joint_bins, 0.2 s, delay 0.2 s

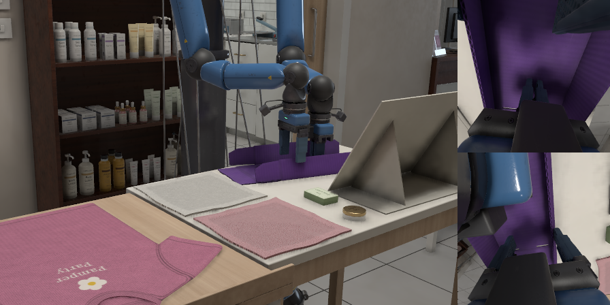R joints -25 8 87 0 -95 -57, 447 -44 838, 1 1 -100, 99 -15 0, 81. L joints -23 5 83 0 -88 -79, 430 67 795, 0 0 -100, -98 21 0, 9. Torso joints 760. Base. Camera 1690 -1089 1272, -80 53 -26, 55 84 2

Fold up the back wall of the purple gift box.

131 133 121 128 130 125 217 128 128 128 128 128 128 23 128 128 128 128
